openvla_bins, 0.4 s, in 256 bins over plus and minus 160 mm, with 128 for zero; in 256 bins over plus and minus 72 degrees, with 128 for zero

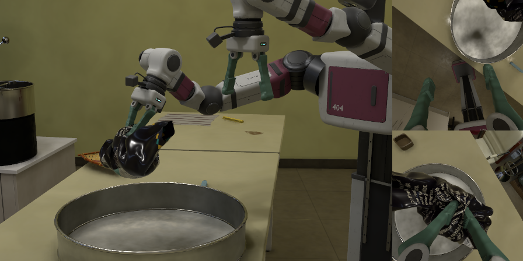R -164 12 1317, -42 89 -16, -64 -16 75, 1. L 110 -84 1152, 1 98 22, -67 -16 73, 100. Camera 567, -1 -98 -21

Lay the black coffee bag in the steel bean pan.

129 152 133 128 128 128 11 128 128 128 128 128 128 255
